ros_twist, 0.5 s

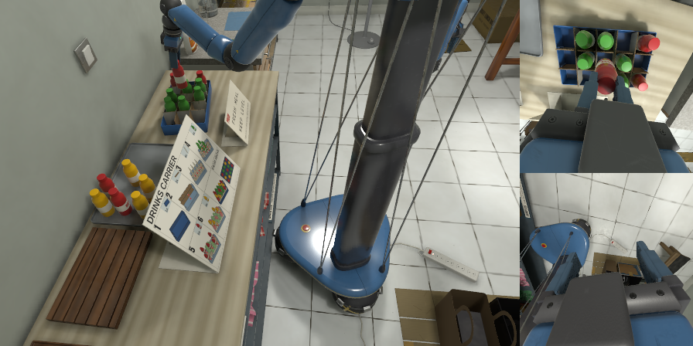R 321 -495 975, 0 0 -100, 0 -100 0, 94. L 529 562 1050, 7 18 -98, 94 -35 0, 29. Base. Camera -736 491 1761, 64 -11 -76, -25 -96 -7

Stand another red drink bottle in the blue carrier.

right_twist: {linear: {x: 0.000, y: 0.000, z: 0.000}, angular: {x: 0.00, y: 0.00, z: 0.00}}
right_gripper: {position: 0.094}
left_twist: {linear: {x: 0.000, y: 0.002, z: -0.143}, angular: {x: 0.00, y: 0.00, z: 0.00}}
left_gripper: {position: 0.023}
cmd_vel: {linear: {x: 0.000, y: 0.000}, angular: {z: 0.000}}
